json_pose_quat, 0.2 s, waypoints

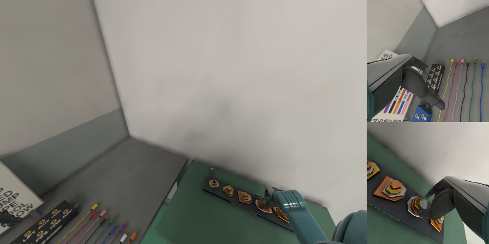R 230 -538 59, 0 -2 -100, 55 -83 2, 23, tips 16 20 124, 16 73 126, 6 43 72. L 409 341 257, 0 0 -100, -100 0 0, 96, tips 15 12 123, 21 -106 124, 4 -106 125. Base. Head -25 30. Camera 108 -38 690, 79 -37 -50, -42 -91 0
{"right": {"position": [0.230, -0.538, 0.059], "rotation": [0.010, 0.957, 0.289, 0.000], "gripper": 0.023, "thumb": [0.016, 0.020, 0.124], "index": [0.016, 0.073, 0.126], "middle": [0.006, 0.043, 0.072]}, "left": {"position": [0.409, 0.341, 0.257], "rotation": [0.000, 0.707, -0.707, 0.000], "gripper": 0.096, "thumb": [0.015, 0.012, 0.123], "index": [0.021, -0.106, 0.124], "middle": [0.004, -0.106, 0.125]}, "base": [0.000, 0.000, 0.000], "head": [-0.435, 0.523]}

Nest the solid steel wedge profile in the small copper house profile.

{"right": {"position": [0.234, -0.536, 0.069], "gripper": 0.016, "thumb": [0.015, 0.025, 0.124], "index": [0.015, 0.069, 0.125], "middle": [0.006, 0.043, 0.073]}, "head": [-0.433, 0.525]}
